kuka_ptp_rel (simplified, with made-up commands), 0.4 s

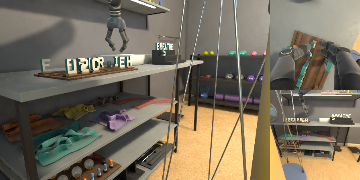R joints 85 22 -116 108 -80 -27 -20, 681 -118 931, 23 -25 -94, -93 -35 -13, 28, tips 0 -24 177, 15 23 178, -15 31 178. Torso joints 910. Base. Camera -118 645 906, 64 -74 -21, -76 -65 -2

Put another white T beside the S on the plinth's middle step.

PTP_REL {A1 1.79, A2 -10.63, A3 -7.27, A4 -6.02, A5 5.77, A6 3.74, A7 3.03}
GRIP(27.7)
SET_torso({t1 1.4})
